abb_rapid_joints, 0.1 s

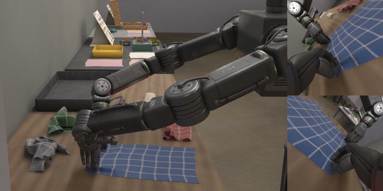R joints 65 24 -85 51 114 -59 -79, 580 -111 11, -1 0 -100, -1 100 0, 7, tips 14 36 100, 18 54 104, 4 56 103, -11 56 102, -23 58 92. L joints 65 16 -82 41 112 -60 -81, 597 75 11, 1 0 -100, 0 100 0, 7, tips 14 -35 101, 17 -54 104, 3 -56 104, -10 -56 102, -23 -58 92. Torso joints 810. Base. Camera 491 1215 570, -4 -96 -27, -100 3 1
T_ROB_R: MoveAbsJ [64.9,24.2,-84.8,50.6,113.6,-59.3,-79.0], vmax, fine, tool0;
T_ROB_R: g_MoveTo 6.5;
T_ROB_R: Set_thumb [14.2,35.7,100.2];
T_ROB_R: Set_index [17.5,53.9,103.6];
T_ROB_R: Set_middle [3.9,55.7,103.5];
T_ROB_R: Set_ring [-10.7,56.0,102.4];
T_ROB_R: Set_little [-23.1,58.0,92.0];
T_ROB_L: MoveAbsJ [64.9,16.1,-82.0,41.0,112.0,-60.3,-80.6], vmax, fine, tool0;
T_ROB_L: g_MoveTo 7.4;
T_ROB_L: Set_thumb [14.1,-35.0,100.5];
T_ROB_L: Set_index [17.4,-53.8,103.9];
T_ROB_L: Set_middle [3.4,-56.2,103.9];
T_ROB_L: Set_ring [-10.4,-56.2,101.9];
T_ROB_L: Set_little [-22.9,-58.2,92.2];
Set_torso [809.6];
Set_base [0.0,0.0,0.0];

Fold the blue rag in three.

T_ROB_R: MoveAbsJ [64.8,23.5,-84.8,49.8,113.4,-59.2,-79.1], vmax, fine, tool0;
T_ROB_R: g_MoveTo 0.0;
T_ROB_R: Set_thumb [14.4,40.9,98.0];
T_ROB_R: Set_index [17.5,48.2,102.7];
T_ROB_R: Set_middle [3.9,52.3,103.4];
T_ROB_R: Set_ring [-10.8,53.7,102.3];
T_ROB_R: Set_little [-23.1,54.5,92.0];
T_ROB_L: MoveAbsJ [65.0,15.5,-82.4,40.8,111.4,-60.0,-80.0], vmax, fine, tool0;
T_ROB_L: g_MoveTo 0.0;
T_ROB_L: Set_thumb [14.9,-40.7,98.4];
T_ROB_L: Set_index [17.4,-47.1,102.5];
T_ROB_L: Set_middle [3.4,-51.8,103.4];
T_ROB_L: Set_ring [-10.4,-52.7,101.9];
T_ROB_L: Set_little [-22.9,-54.1,92.2];
Set_base [0.1,-0.1,0.0];
